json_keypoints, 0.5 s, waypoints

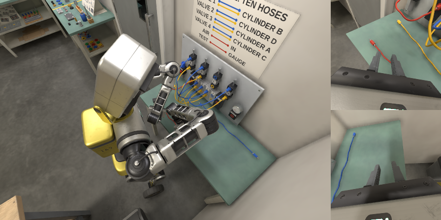R 354 -89 113, 32 -71 -63, -91 -42 0, 33. L 253 205 87, 40 68 -61, 82 -56 -9, 30. Base. Camera 110 -379 986, 16 51 -84, 93 -37 -5
{"right": {"points": [315.3, -4.6, 189.1, 377.8, -78.3, 113.3, 330.0, -100.1, 113.3]}, "left": {"points": [204.7, 123.4, 160.6, 273.1, 191.4, 85.0, 232.2, 219.3, 89.4]}, "base": [0.0, 0.0, 0.000]}

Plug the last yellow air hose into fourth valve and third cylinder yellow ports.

{"right": {"points": [384.6, 18.8, 129.7, 432.3, -66.2, 54.9, 381.2, -78.7, 55.0]}, "left": {"points": [246.6, 135.7, 143.5, 302.6, 215.9, 69.6, 256.0, 233.5, 70.2]}, "base": [-0.1, 0.0, 0.000]}
